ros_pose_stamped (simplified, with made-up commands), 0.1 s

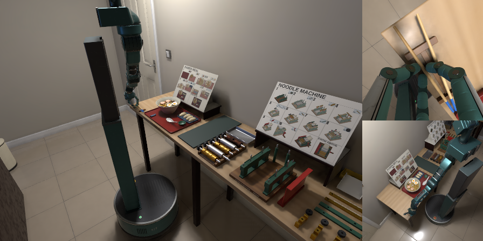R 76 512 20, 25 7 -97, 69 -71 13, 13, tips 0 -14 153, 14 8 153, -13 8 152. Base. Camera -58 -1257 836, 27 82 -50, 94 -33 -5
pose: {position: {x: 0.0764, y: 0.5118, z: 0.0203}, orientation: {x: 0.915, y: 0.381, z: 0.128, w: 0.016}}
gripper: {position: 0.0135}
thumb: {thumb_x: 0.0000, thumb_y: -0.0139, thumb_z: 0.1528}
index: {index_x: 0.0137, index_y: 0.0079, index_z: 0.1525}
middle: {middle_x: -0.0133, middle_y: 0.0077, middle_z: 0.1524}
base: {forward: 0.0000, left: 0.0000, turn_left: 0.000}

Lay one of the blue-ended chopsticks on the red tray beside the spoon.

pose: {position: {x: 0.0763, y: 0.5116, z: 0.0203}, orientation: {x: 0.915, y: 0.381, z: 0.128, w: 0.016}}
gripper: {position: 0.0000}
thumb: {thumb_x: 0.0000, thumb_y: -0.0079, thumb_z: 0.1528}
index: {index_x: 0.0104, index_y: 0.0053, index_z: 0.1525}
middle: {middle_x: -0.0101, middle_y: 0.0061, middle_z: 0.1525}
